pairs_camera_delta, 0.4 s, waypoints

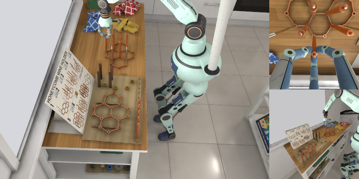R -196 -374 1700, -5 66 75, -50 63 -59, 10, tips 0 -14 145, 12 7 145, -10 6 145. Base. Camera 1189, 6 -66 -75

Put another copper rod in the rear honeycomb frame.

position x=-2 y=+1 z=+2 rotation rx=+0.6 ry=+0.7 rz=-0.6 grip=-10 thumb thumb_x=+0 thumb_y=+6 thumb_z=-3 index index_x=-9 index_y=-5 index_z=-5 middle middle_x=+9 middle_y=-5 middle_z=-5
